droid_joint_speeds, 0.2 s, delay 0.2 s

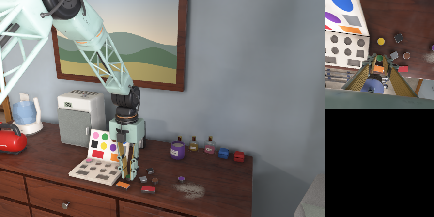R joints 3 46 94 0 39 -3, 863 -45 39, 0 0 -100, 0 -100 0, 26. Torso joints 149. Camera 13 -477 660, 89 30 -33, 32 -95 1

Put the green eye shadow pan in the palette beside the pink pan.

[-0.18, -0.09, 0.03, -0.10, -0.08, 0.26, 0.89, 0.000]
